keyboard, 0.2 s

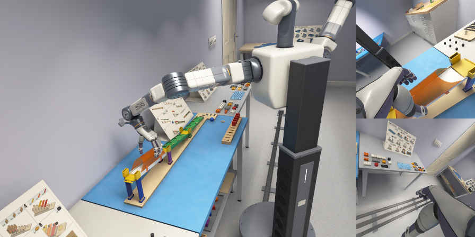R 809 509 1730, 0 100 0, -33 0 94, 96, tips 15 -12 123, 21 106 124, 4 106 125, -13 107 122, -28 104 102. L -208 673 1081, -8 99 -14, -89 -1 45, 73, tips 15 -2 125, 21 -90 125, 4 -91 125, -12 -91 122, -28 -96 106. Base. Camera 842, -4 42 91, 100 9 0

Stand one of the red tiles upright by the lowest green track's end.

L> r17 x1 little 0 2 0
